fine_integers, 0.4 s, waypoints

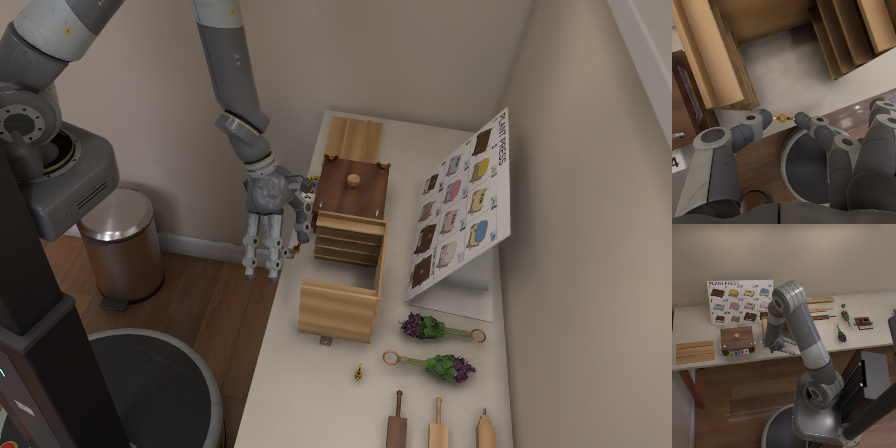R 295 -383 103, -6 -47 -88, -100 9 2, 29, tips 0 -28 175, 30 114 166, 0 24 177, -30 117 163. Base. Camera -440 -749 1006, 65 25 -71, 43 -90 9
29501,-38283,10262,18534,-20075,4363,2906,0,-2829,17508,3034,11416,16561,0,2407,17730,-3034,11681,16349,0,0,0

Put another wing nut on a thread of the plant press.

31832,-36279,11873,16280,-21778,4183,1425,0,-1481,17139,3034,10624,17068,0,335,17035,-3034,10394,17208,-1,0,-4
